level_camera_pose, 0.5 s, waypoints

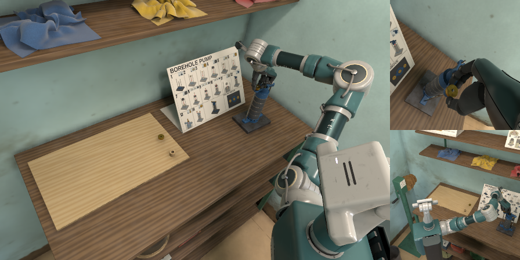R 347 648 905, 0 100 0, 80 0 60, 24, tips 14 28 124, 24 68 126, 5 67 125, -10 41 58, -22 41 53. Base. Camera 886, 8 72 69, 99 -12 0
R587662476500600500580500560024t500500500i500500500m500500500r500500500l500500500 B500500500

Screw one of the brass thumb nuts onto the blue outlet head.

R587661476500600500485500599024t500501500i500499500m500499500l500500499
